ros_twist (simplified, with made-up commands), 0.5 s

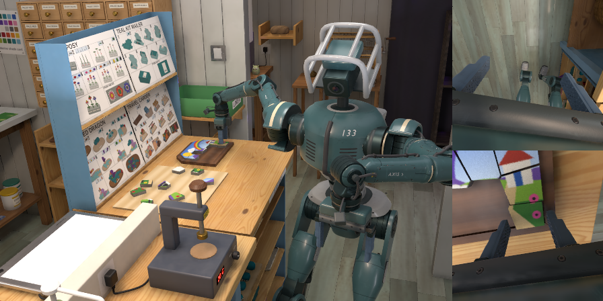R -246 -703 48, 0 0 -100, -95 -31 0, 57. L 537 215 211, 0 0 -100, 0 -100 0, 110. Base. Camera 1457 554 886, -74 -54 -39, -57 82 -5

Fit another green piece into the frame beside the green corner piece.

right_twist: {linear: {x: 0.187, y: -0.017, z: 0.048}, angular: {x: 0.00, y: 0.00, z: 0.09}}
right_gripper: {position: 0.048}
left_twist: {linear: {x: 0.000, y: 0.000, z: 0.000}, angular: {x: 0.00, y: 0.00, z: 0.00}}
left_gripper: {position: 0.110}
cmd_vel: {linear: {x: 0.000, y: 0.000}, angular: {z: 0.000}}
